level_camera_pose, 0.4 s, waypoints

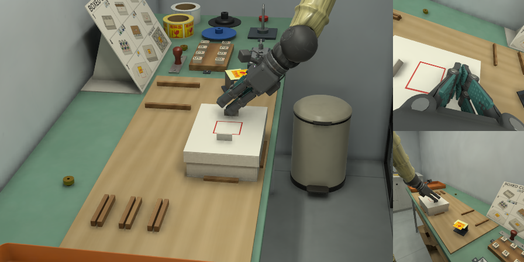R 61 701 1448, -70 71 12, 17 0 99, 2. Base. Camera 1614, -1 47 88, 100 3 0
R515675612430571512517500599002 B500500500

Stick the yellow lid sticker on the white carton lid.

R515675612430571513518500598020
